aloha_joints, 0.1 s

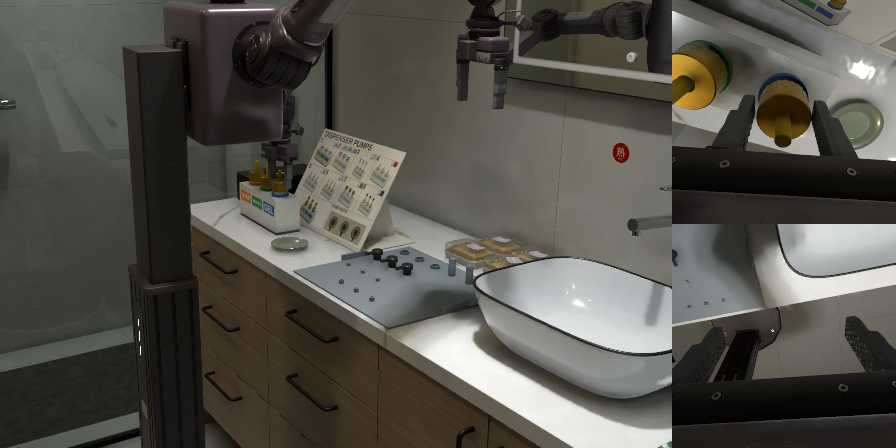R joints -22 139 31 102 -78 43 130, 460 -317 499, 0 0 -100, 0 -100 0, 110. L joints 64 83 -91 84 -62 0 -68, 379 534 142, 0 0 -100, 36 -93 0, 52. Torso joints 885. Base. Camera -519 -1685 746, 42 86 -29, 90 -44 0
[1.112, 1.445, -1.593, 1.467, -1.084, -0.006, -1.184, 0.47, -0.383, 2.424, 0.536, 1.783, -1.354, 0.749, 2.268, 1.00, 0.885, 0.000, 0.000, 0.000]

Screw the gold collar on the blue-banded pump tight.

[1.136, 1.442, -1.619, 1.468, -1.085, -0.005, -0.726, 0.47, -0.383, 2.424, 0.536, 1.783, -1.353, 0.749, 2.268, 1.00, 0.885, 0.000, 0.000, 0.000]
